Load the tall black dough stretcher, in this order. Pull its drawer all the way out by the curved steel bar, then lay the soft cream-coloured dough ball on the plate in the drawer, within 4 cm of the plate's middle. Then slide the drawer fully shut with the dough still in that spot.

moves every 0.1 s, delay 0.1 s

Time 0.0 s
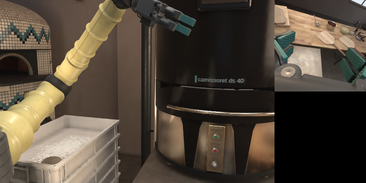C511 R532491428577545454451494413112e415545507

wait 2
R502501499
R505504497501500501500e501495499
R509507495502501502500e503488497
R513509493503501503500e505486497
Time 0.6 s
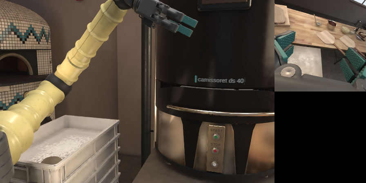C511 R533492427576546454451494413112e415544506

R516511492504501504500e506482496
R519514491504500505500e507479495
R522518490505500505500e507477494
R524521490506501505500e507475493
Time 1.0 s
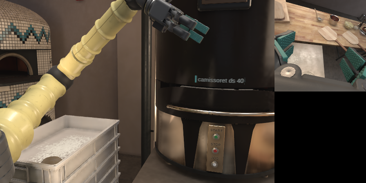C511 R541498424572554456450496413112e418537505

R525524492506500506500e508472491
R525527494507499507500e508468489
R525530496508499508500e508465487
R525532499508499508500e508464485
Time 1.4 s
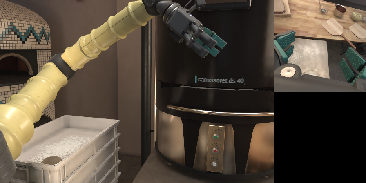C511 R552509420566565462450500413112e422525501

R524534503508499508500e506464484
R523536508509498508500e507463482
R521536512510497508500e507462480
R518536516510496508500e506462478
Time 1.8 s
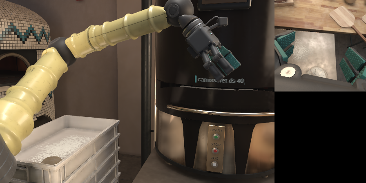C511 R563525423558577472451504413112e426509494

R515534521510495507500e505463477
R512532526510495507500e505464476
R508530530510495507500e505465475
R505526534510495507500e504466474
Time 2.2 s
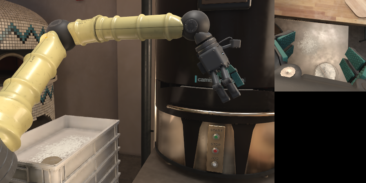C511 R570540433550586487456512411112e429494485

R502522536510494506500e504468473
R500519537510494505500e503471474
R497515537510495505500e503473475
R495511537509495505500e502475476
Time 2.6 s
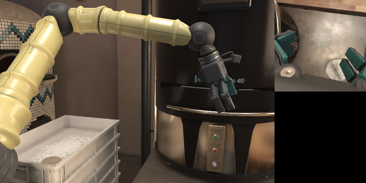C511 R571550448542591503462521410112e430481474

R494507535508495504500e502478477
R493504532508495503500e501481479
R493502528507495502500e501483481
R493501524506496502500e501486484
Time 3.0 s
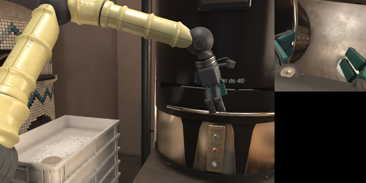C511 R568553463536592516467529410112e431472465

R494501519505497502500e501489487
R495500514503498502500e501492490
R497499509502499501500e501495493
hold
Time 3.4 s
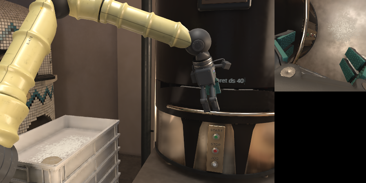C511 R566554471533592523469533411112e431468460

R499499501
hold
hold
R500499500500500500460
R501500504500500500460
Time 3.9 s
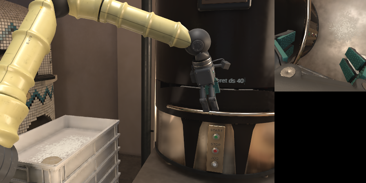C511 R566553472533591523469534411112e431467459

R502502508500500500460
R504504513500500500460
R505505516500500500465
R505506517
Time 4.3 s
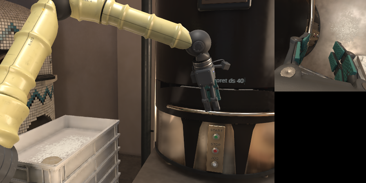C511 R567555476533591523469534411054e432469461

R506507518
R508511518
R509516517
R508517513
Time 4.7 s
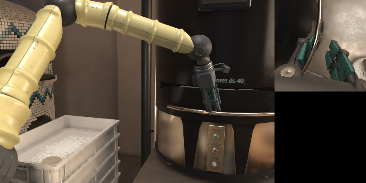C511 R570559484533592523469534411040e435473465

R507515509
R505515506e509504502
R504515505
R504513503
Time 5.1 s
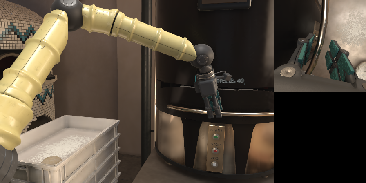C511 R573566488533591523469534411040e440477467

R504510502
R502505502
hold
hold
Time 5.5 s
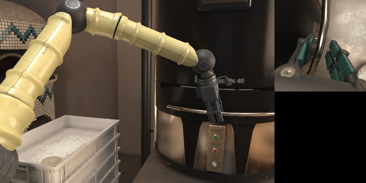C511 R575570489533591523469534411040e442479468

hold
hold
R499499500
hold
hold
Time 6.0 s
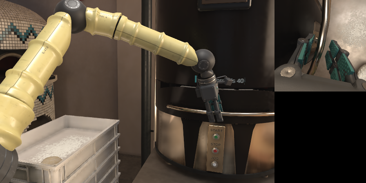C511 R575570489533591523469534411040e442479468

hold
hold
R500500500500500500472
hold
R499499500
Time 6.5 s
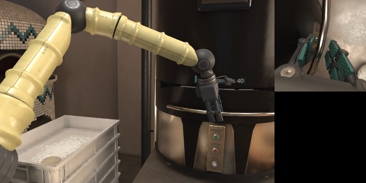C511 R575570489533591523469534411030e442479468

hold
hold
hold
R498500495500501500493
R496500490500501500504
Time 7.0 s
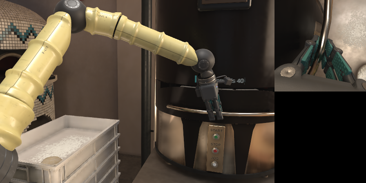C511 R575570489533591524470534411017e442478468

R492500479
R488500466
R484501455499501501500
R482501449e494480479
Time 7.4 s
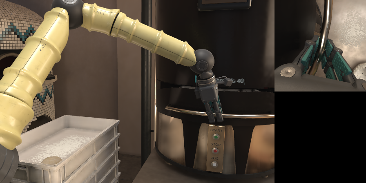C511 R572570480534591524471534411017e440475465

R481501446e495478475
R481501444e496479476
R481501444e497481476
R481502445499501502500e497482475
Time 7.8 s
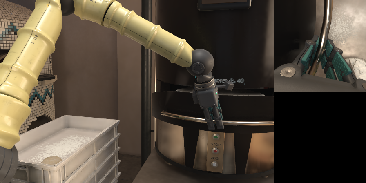C511 R565570458534591524471534411017e438466455

R481502446e498483474
R481502446e498483474
R481502445499501501500e499484473
R481503445e500484473
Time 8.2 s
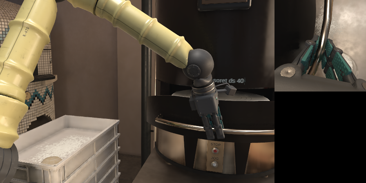C511 R558569435533591523470533410017e436457443

R480503445e500485472
R480503446499501502500e500492483
R481503446e501498493
R481503447499501501500e504501499
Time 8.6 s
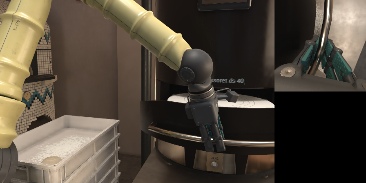C511 R550569412533592522470532410017e436451431

R483503451e507501501
R485503457e508501499
R488503466e509505506
R491503476e508506509
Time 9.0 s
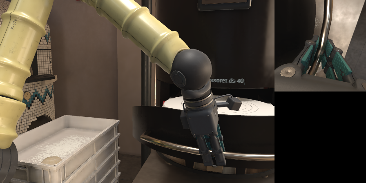C511 R544570392533592522470532410017e437450429

R494503485e506503504
R495503489499501501500e504500499
R496503491
hold
